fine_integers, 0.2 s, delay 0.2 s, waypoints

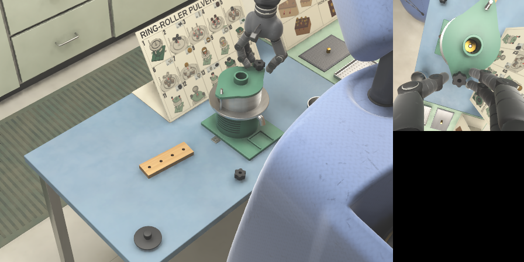R 726 -397 211, 0 0 -100, 91 42 0, 42, tips 0 -33 176, 15 32 178, -15 32 178. Base. Camera -312 582 1360, 57 -41 -71, -58 -82 1
72576,-39684,21115,-16868,-26472,-9,4239,0,-3285,17625,1517,3227,17779,-1517,3181,17819,0,0,0

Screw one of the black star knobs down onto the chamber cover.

72517,-39854,21098,-5615,-30942,-29,4224,0,-3354,17619,1517,3158,17779,-1517,3237,17811,4,1,-1
